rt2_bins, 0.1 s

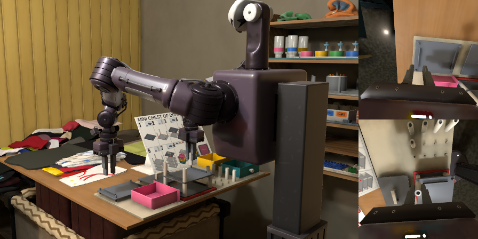R 466 -132 128, 0 0 -100, -100 0 0, 15. L 566 216 117, 0 0 -100, 0 -100 0, 22. Base. Camera -620 990 554, 71 -69 -17, -70 -72 0

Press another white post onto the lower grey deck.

0 128 128 125 128 128 128 255 128 128 128 128 128 128 203 128 128 128
